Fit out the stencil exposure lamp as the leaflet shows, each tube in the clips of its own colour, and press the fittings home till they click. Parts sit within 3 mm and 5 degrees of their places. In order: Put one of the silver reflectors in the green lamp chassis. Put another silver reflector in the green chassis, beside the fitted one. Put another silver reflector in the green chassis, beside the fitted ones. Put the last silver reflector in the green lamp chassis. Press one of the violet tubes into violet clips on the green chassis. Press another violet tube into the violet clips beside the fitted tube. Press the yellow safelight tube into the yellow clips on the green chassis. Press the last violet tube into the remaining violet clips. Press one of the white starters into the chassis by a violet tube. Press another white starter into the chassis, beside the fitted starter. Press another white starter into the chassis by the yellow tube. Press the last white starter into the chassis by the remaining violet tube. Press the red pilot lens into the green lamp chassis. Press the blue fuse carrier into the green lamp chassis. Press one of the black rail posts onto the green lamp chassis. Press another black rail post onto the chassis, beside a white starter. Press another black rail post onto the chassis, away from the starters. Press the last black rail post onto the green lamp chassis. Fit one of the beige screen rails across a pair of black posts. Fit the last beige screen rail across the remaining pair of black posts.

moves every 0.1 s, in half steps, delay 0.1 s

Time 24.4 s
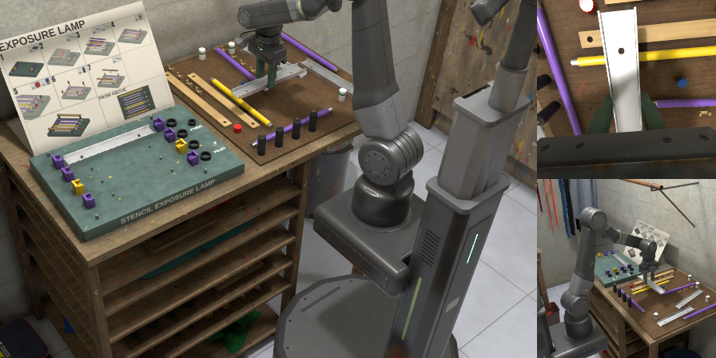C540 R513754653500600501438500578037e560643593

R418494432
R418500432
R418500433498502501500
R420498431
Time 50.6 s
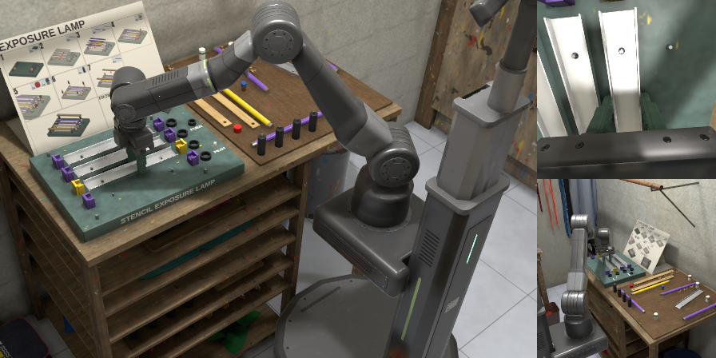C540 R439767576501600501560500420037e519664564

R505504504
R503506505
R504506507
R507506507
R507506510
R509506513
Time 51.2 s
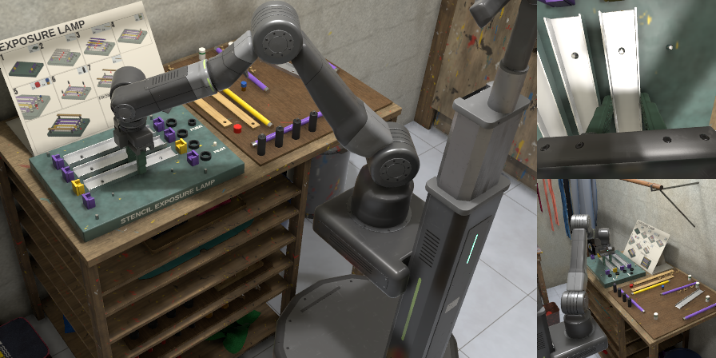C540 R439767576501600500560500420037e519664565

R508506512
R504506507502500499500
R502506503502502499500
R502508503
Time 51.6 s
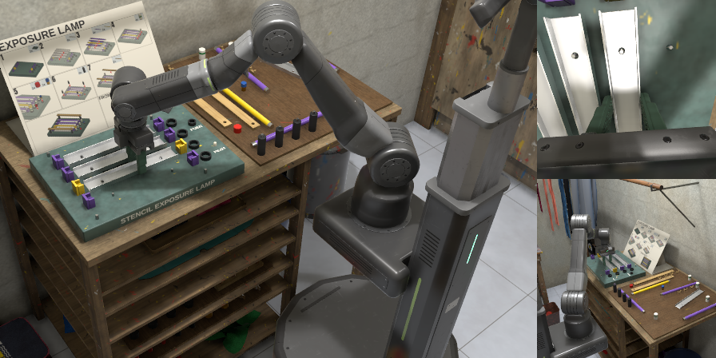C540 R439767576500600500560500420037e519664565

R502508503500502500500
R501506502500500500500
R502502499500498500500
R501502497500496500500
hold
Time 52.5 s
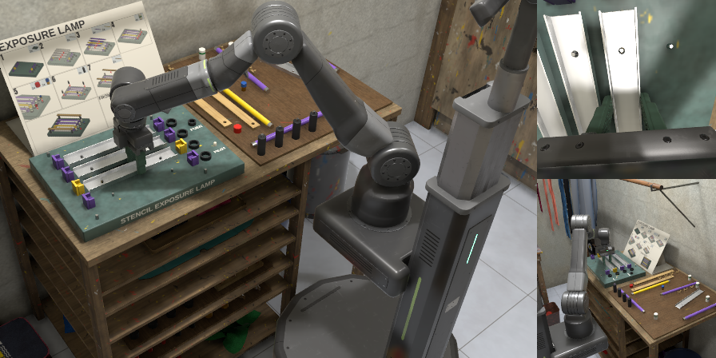C540 R439767575501600500560500420037e519664564

R500504493498500501500
R502502496498502501500
R503498498498506501500
R504498499
R504500502498502501500
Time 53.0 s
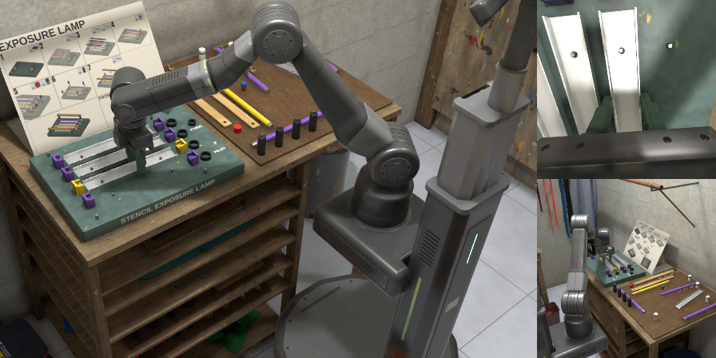C540 R439767575500600500559500419037e519664564

R504502502498496501500
R504504502500492500500
hold
R503504501500498500500
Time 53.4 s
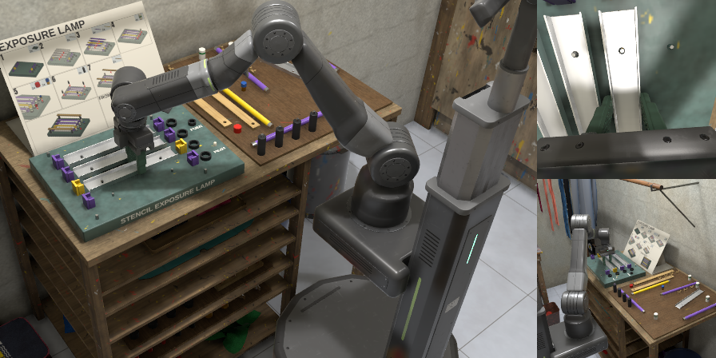C540 R439767576500600500561500421037e519664564

R503506501500502500500
R504506502500504500500
hold
R503504505
R506506505
R507506507
R507504507
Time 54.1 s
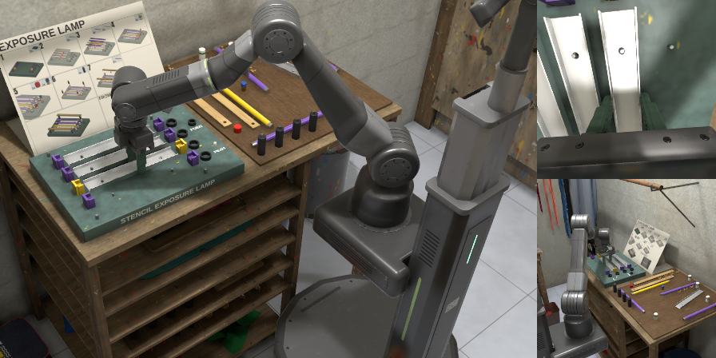C540 R439767576500600500560500420037e519663565

R508506509
R511506509
hold
R510506508
R508506504501500497500
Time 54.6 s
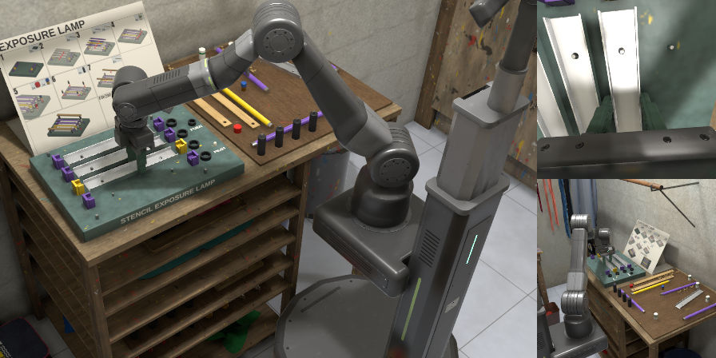C540 R439767576499600499560500420037e520663565

R504506502
R502506499501498497500
R499506498
R498506497
R498506497502500499500
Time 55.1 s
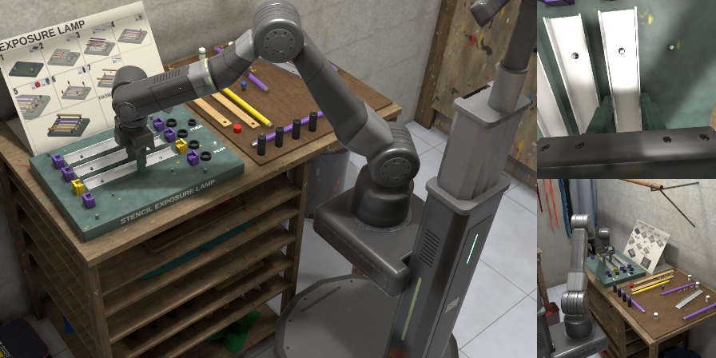C540 R439767576500600499560500420037e519664565

R499506496502504499500
R503506498
R504504499500504500500
hold
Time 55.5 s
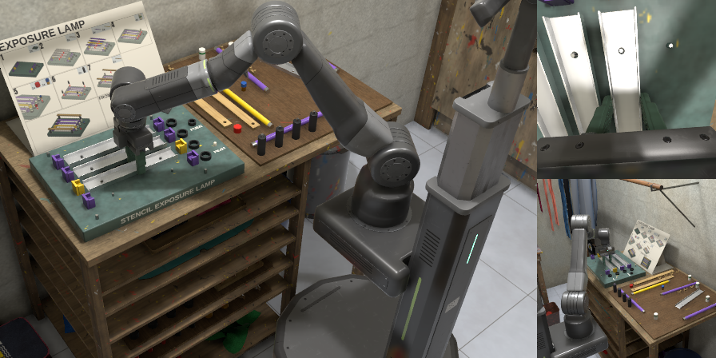C540 R439767575500600500559500419037e519664564

hold
R506504498
R509506499
hold
R512504499
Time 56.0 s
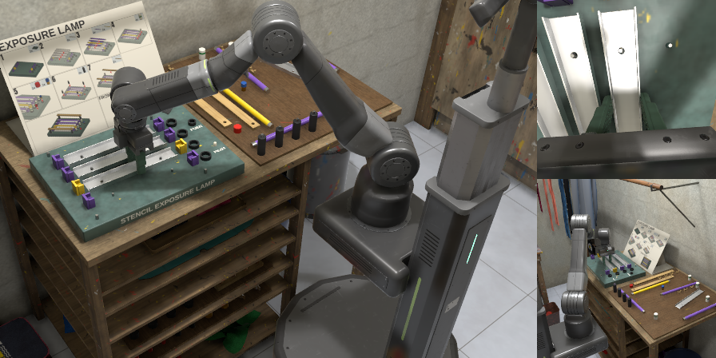C540 R439767575500600500559500419037e519663564

R515506497
R517506496
hold
R511506495498498497500
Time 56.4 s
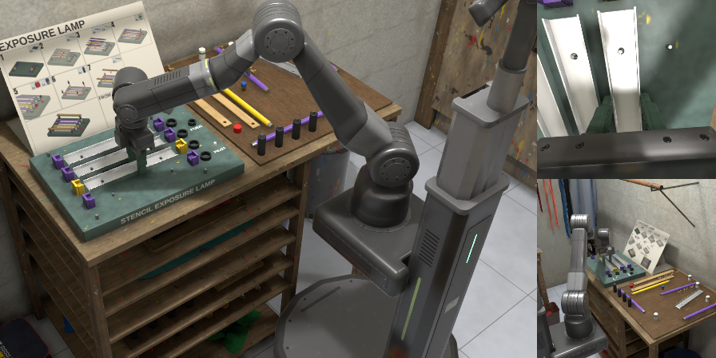C540 R439767576499600501559501419037e520663564

R508506497498492497500
R502506499498490497500
R497506499
R496506501499500498500
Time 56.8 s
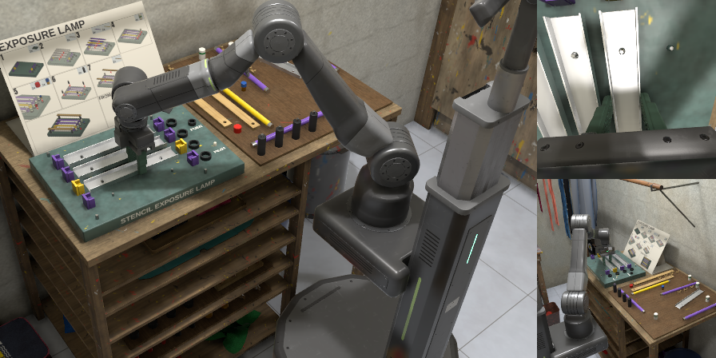C540 R439767576500600500561500421037e519664565

R497506499500510500500
R498506501500514500500
R501506502500512500500
R502504503500504500500
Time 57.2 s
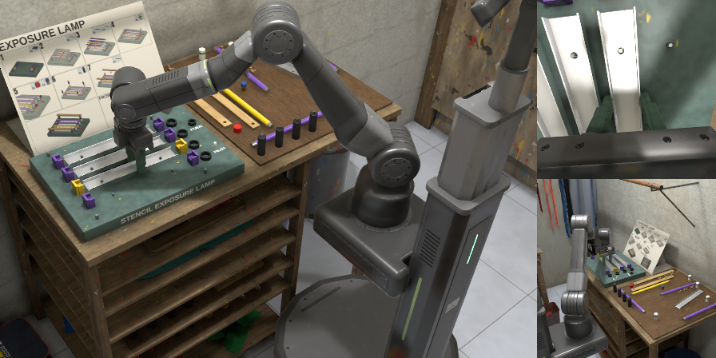C540 R439767575500600500558500418037e519664564

R501504502500500500500
R502506499
hold
R502504499
R501504497
R501504494
R502506492
R500506490
R499504488
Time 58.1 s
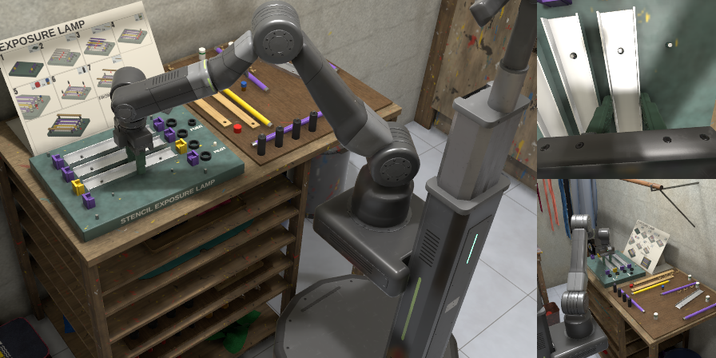C540 R439767575500600500558500418037e519664564

R498504487
hold
R499506491497498499500
R502506496
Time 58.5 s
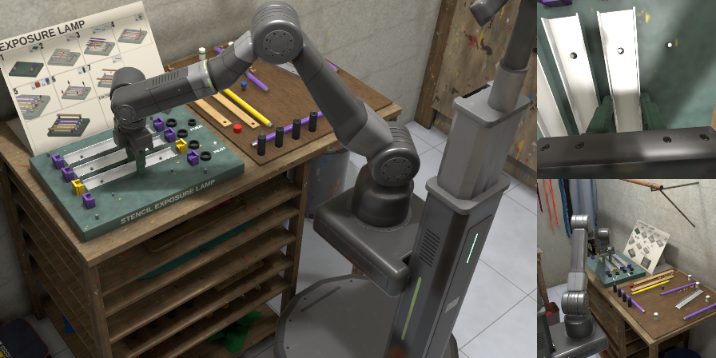C540 R439767575501600500558500419037e519664564

R503504501498496501500
R504504502
R505506504500500500500
R505504504500504500500
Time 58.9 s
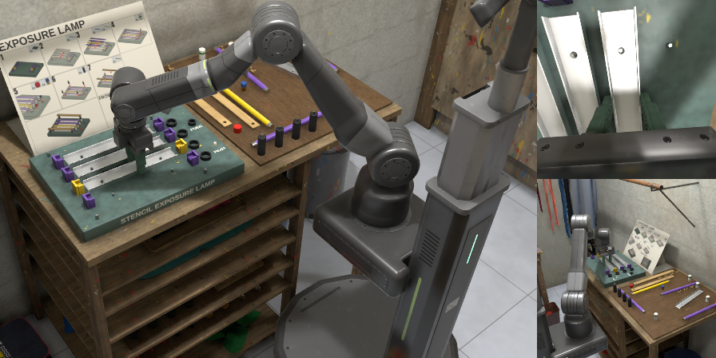C540 R439767575500600500559500419037e519664564

R503504505500506500500
hold
R502506503500502500500
R502506503500500500500
hold
R501504504
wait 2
R501498502
hold
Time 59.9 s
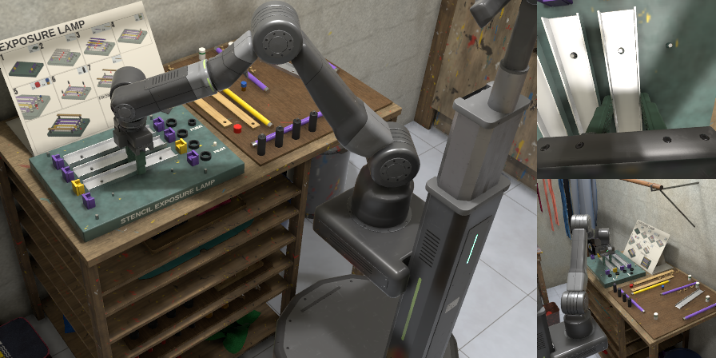C540 R439767575500600500559499419037e519664565

hold
hold
R503498501500500500500
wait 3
R502498499500500500510
R502498499500500500508
hold
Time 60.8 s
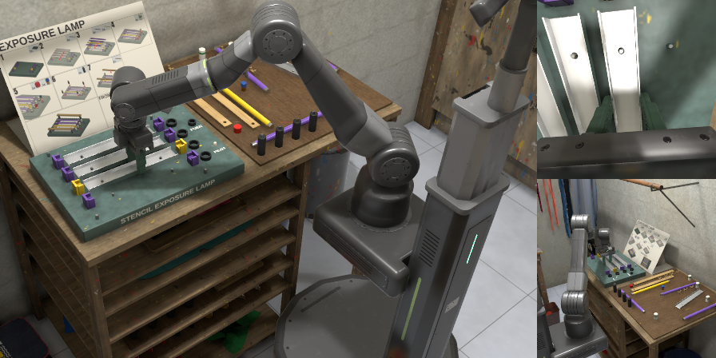C540 R439767575501600500559499419037e519664565

hold
hold
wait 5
R503498501
R502498503
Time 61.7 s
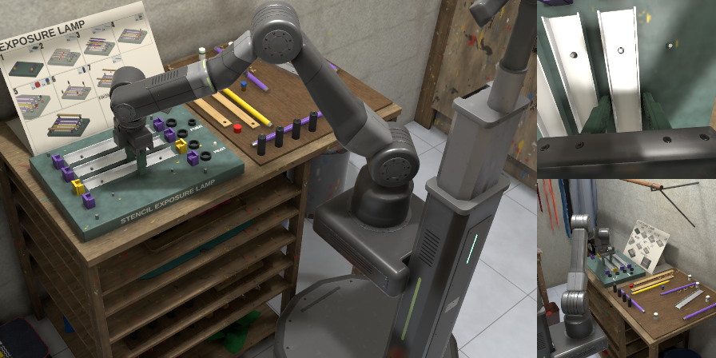C540 R439767575501600500559499419045e519664565

hold
hold
R503494501
R506476508500502500500
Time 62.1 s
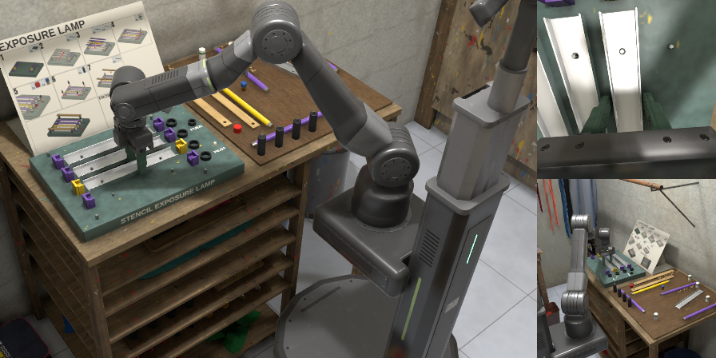C540 R439767576501600500559499419045e519664565

R512456518500504500500
R531452546500512500500
R551462574500520500506
R559476590500524500500
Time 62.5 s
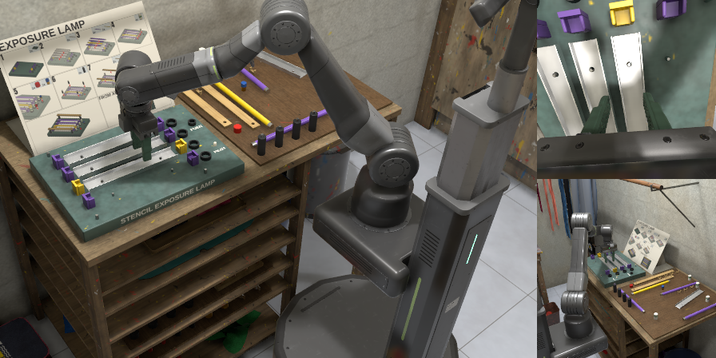C540 R446758588500600499550499413045e526658569

R560490592500526500500
R560498592500526500500
R562502591502524499500
R562504591503524501500
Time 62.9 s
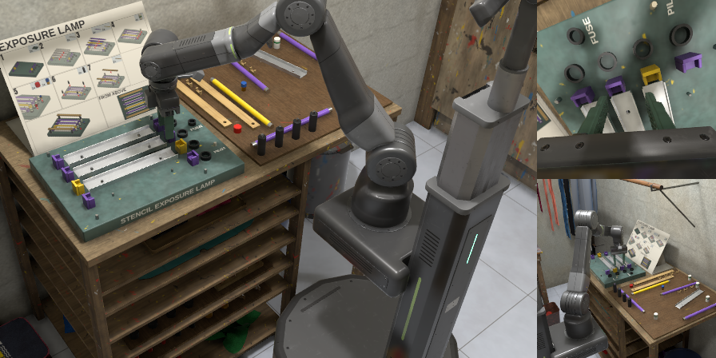C540 R458758606500600499534499406051e533653578

R562504591503526501500
R561504594500526500500
R561506594500524500500
R563506593500524500500
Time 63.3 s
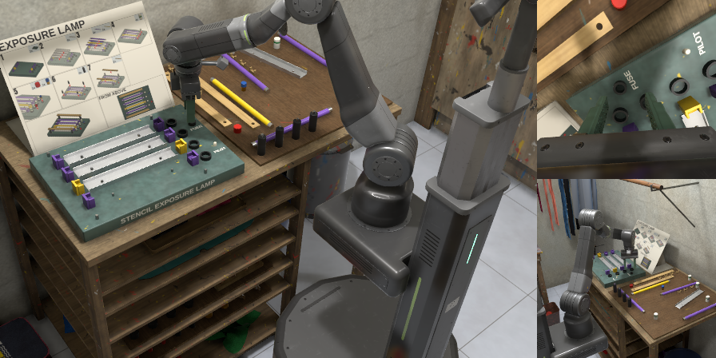C540 R471759626500600499516499401051e539651587

R562504591502524499500
R562506591502526499500
R562508591502526499500
R563506593500524500500
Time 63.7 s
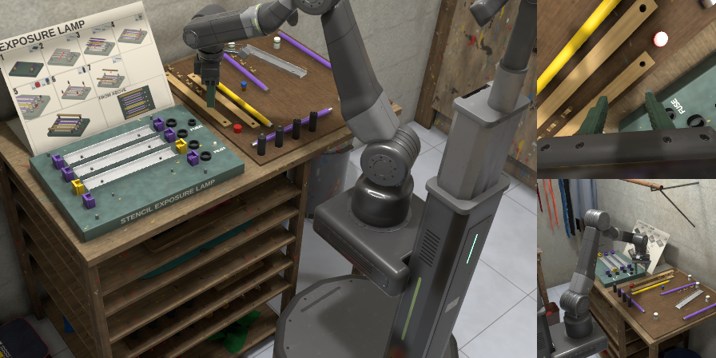C540 R484761647500600500496500400051e542651596

R560504592500524500500
R560506592502524499500
R562506591502524499500
R562506591503526501500
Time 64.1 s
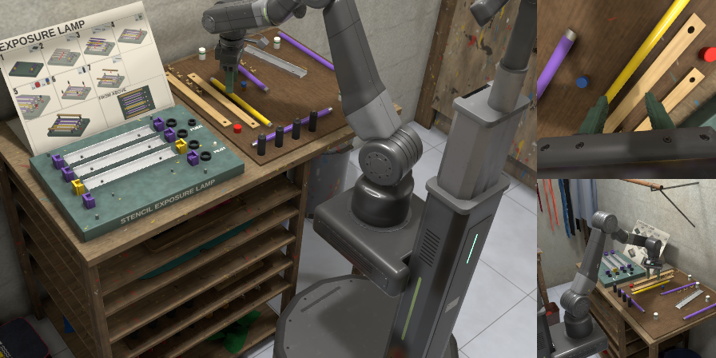C540 R497762667500600499478499402051e546653607

R562506591503526501500
R560506592500524500500
R560506592500524500500
R560508592502526499500
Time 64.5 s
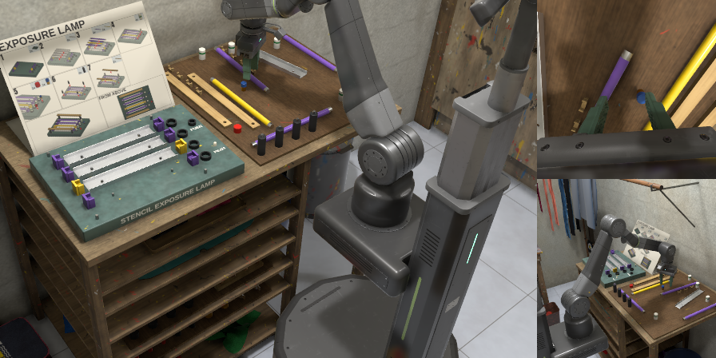C540 R512764690500600499458499409051e549657618

R561506589502526499500
R561506589500524500500
R560506588500524500500
R551506579502520499500
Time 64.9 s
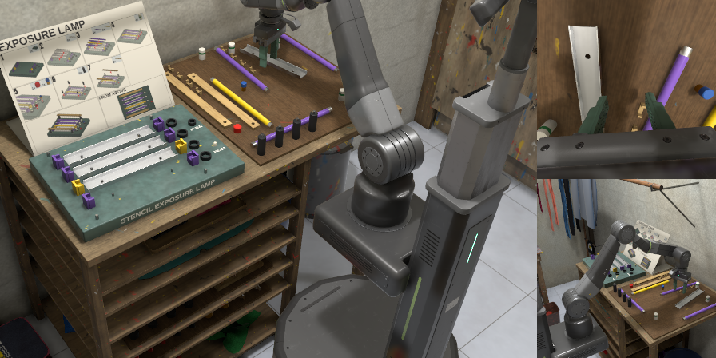C540 R523766707500600499443499418051e553664631

R540504560502516499500
R522500533503510501500
hold
hold
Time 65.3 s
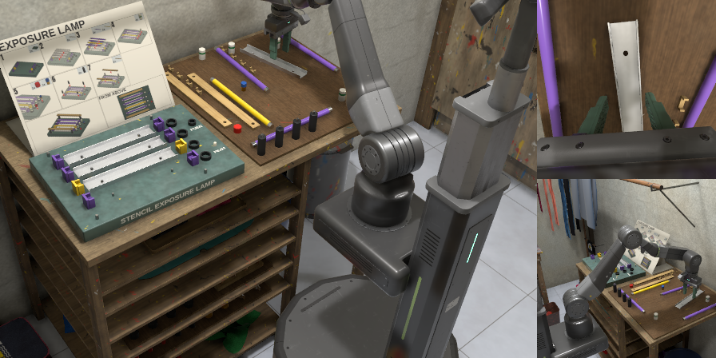C540 R529766716500600500437500422051e554668636

hold
R501500497
hold
R496508498
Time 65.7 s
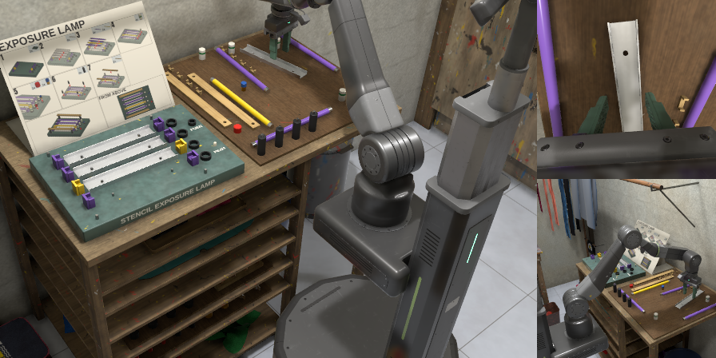C540 R529766716500600500437500422051e554668636

R490526500
R488536501
R494536499500498500500
R501526497
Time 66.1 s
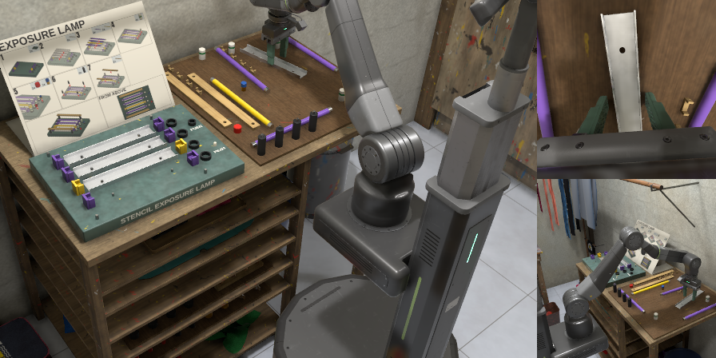C540 R527773716500600500437500422051e552671638

R501510497500500500500
hold
hold
R500498500500500500460
R502498499500500500460
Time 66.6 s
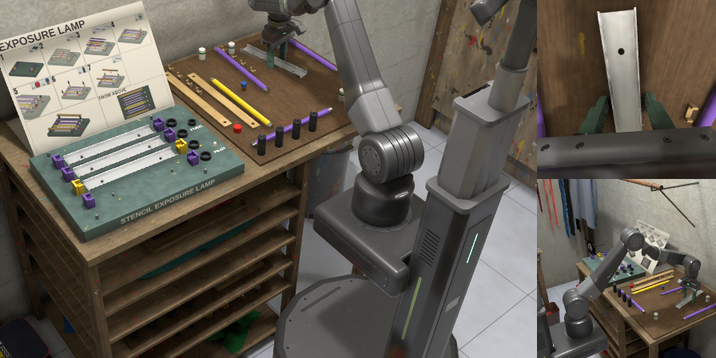C540 R527775716500600500437500422051e552671639

R501498497500500500460
hold
hold
R502498499500500500490
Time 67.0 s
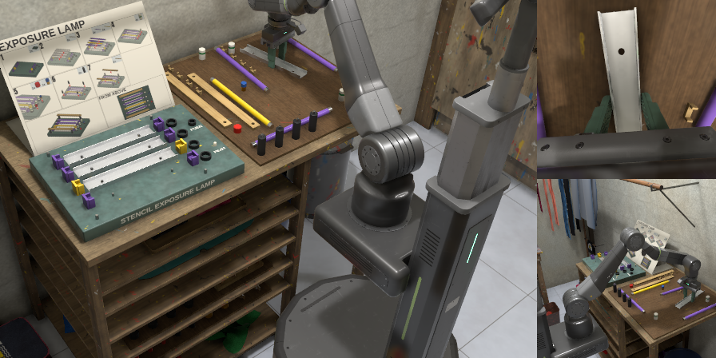C540 R527775716500600500437500422037e552671639

R502498499500500500490
R500498500500500500490
hold
R501500497
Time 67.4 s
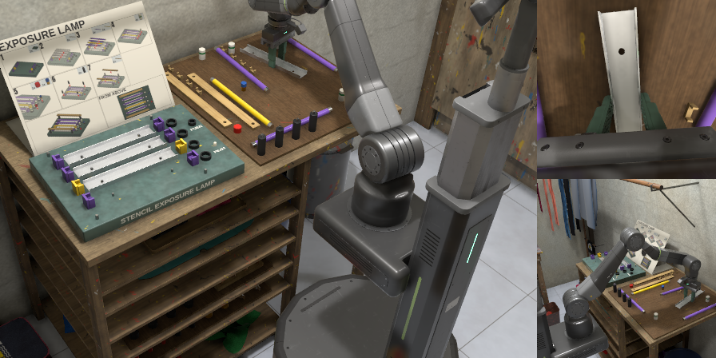C540 R527775716500600500437500422037e552671639

hold
hold
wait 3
R498500497
hold
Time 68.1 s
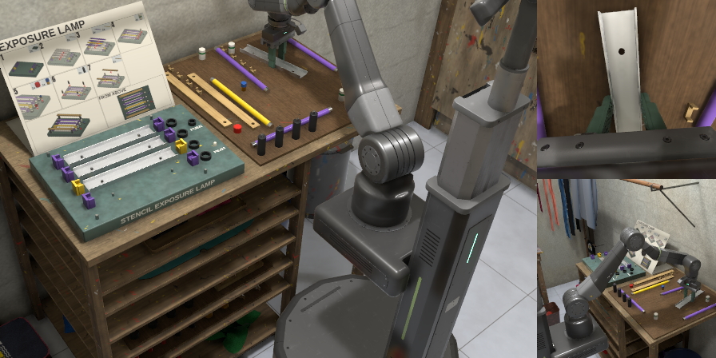C540 R527775716500600500437500422037e552671639

hold
hold
R499472496
R499444491500498500500
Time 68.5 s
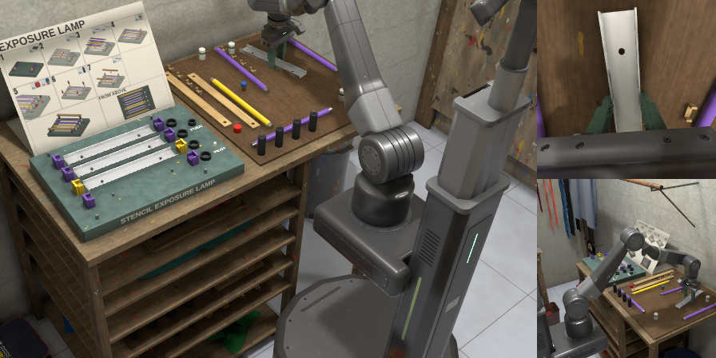C540 R526773716500600499437500422037e552671638

R490420475501492502500
R480416456500484500500
R468428435500480500500
R457452418500478500500
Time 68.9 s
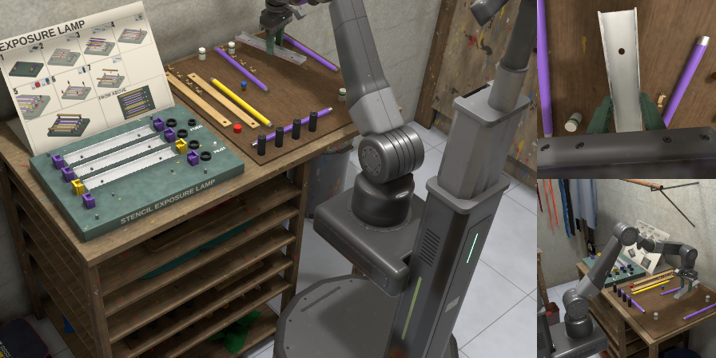C540 R522757707500600500446500416037e554661628

R453474409500476500500
R452488404499476498500
R452496404498478501500
R451498403498478501500
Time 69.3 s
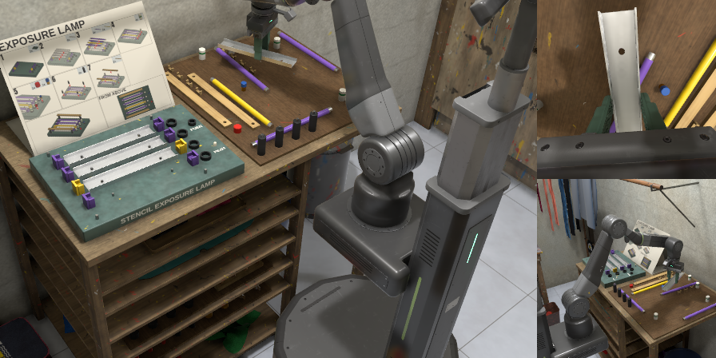C540 R511753687500600500461500408037e552654614

R451498403500478500500
R451498403500478500500
R452498404498476501500
R452498404498476501500
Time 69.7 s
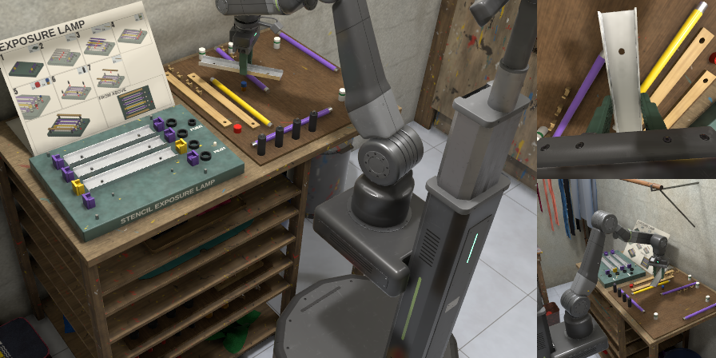C540 R499753663500600500480500402037e551649603

R452498404500478500500
R452500404500478500500
R452498404498478501500
R452498404498478501500
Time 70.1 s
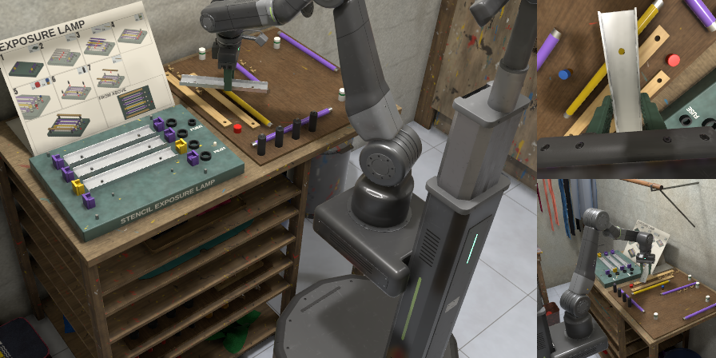C540 R489753645500600500495500400037e549647593

R452498404498476501500
R454498403500476500500
R454498403500478500500
R452498404498478501500
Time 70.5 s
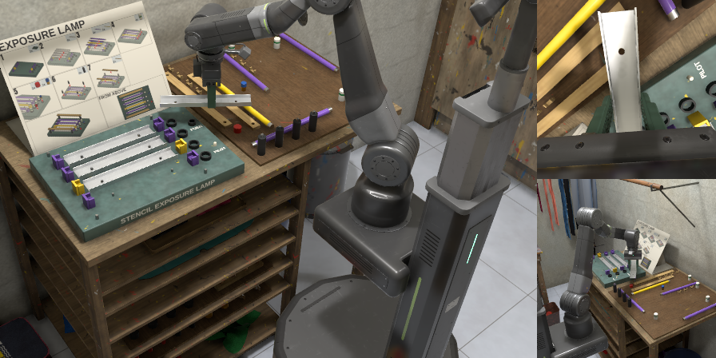C540 R479753624501600501513501401037e547646584

R453498406498478501500
R453498406498478501500
R452498404498476501500
R452498404500476500500
